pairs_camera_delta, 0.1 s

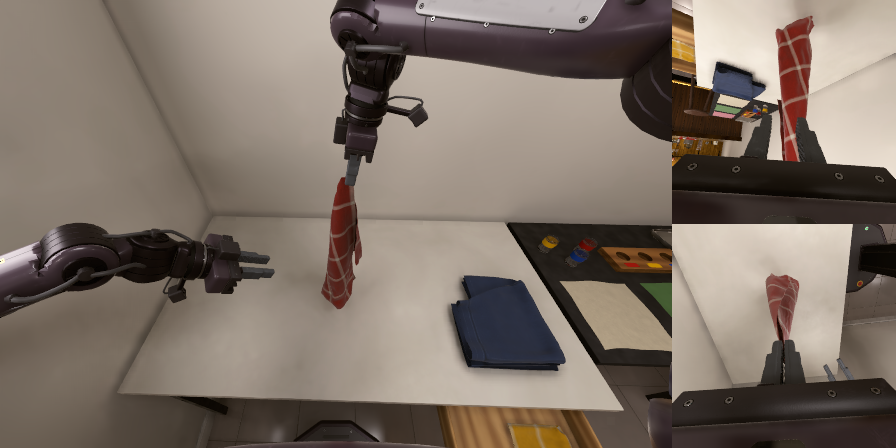R 30 -94 492, -13 68 72, -6 72 -69, 2. L -155 93 528, 69 20 70, -43 -66 61, 28. Base. Head 0 46. Camera 1646, 0 -69 -72

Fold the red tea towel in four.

R: position x=-1 y=-6 z=-7 rotation rx=+0.0 ry=+0.4 rz=-1.1 grip=+2 | L: position x=+5 y=+12 z=+2 rotation rx=+3.0 ry=-2.7 rz=-7.2 | base forward=+0 left=+0 turn_left=+0.0 | head pan=+0.0 tilt=+0.1
